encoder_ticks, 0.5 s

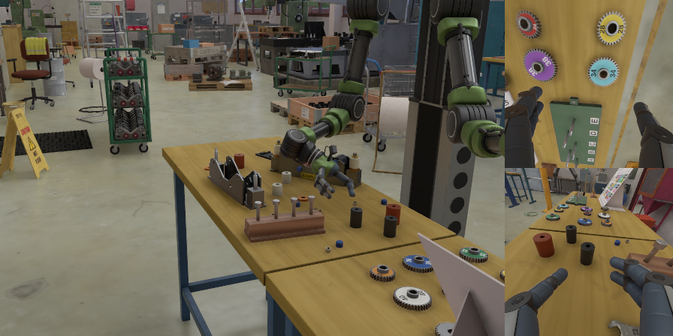R joints -29 11 73 63 -99 -4, 409 197 73, 3 91 -41, 98 5 19, 60, tips 0 -39 145, 12 38 146, -12 38 146. L joints 66 31 71 -38 -106 -75, 261 777 120, 6 14 -99, -100 5 -6, 126, tips 0 75 145, 12 -74 147, -12 -74 147. Torso joints 749. Base. Camera 1155 1409 595, -34 -89 -30, -93 36 0
1718,2172,2884,2760,917,2007,60,0,-39,145,12,38,146,-12,38,146,2794,2404,2855,1611,838,1196,126,0,75,145,12,-74,147,-12,-74,147,749,0,0,2048

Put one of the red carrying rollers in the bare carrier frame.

1595,2163,2770,2918,974,1949,61,0,-39,145,12,38,146,-12,38,146,2794,2404,2855,1611,838,1196,126,0,75,145,12,-74,147,-12,-74,147,749,0,0,2048
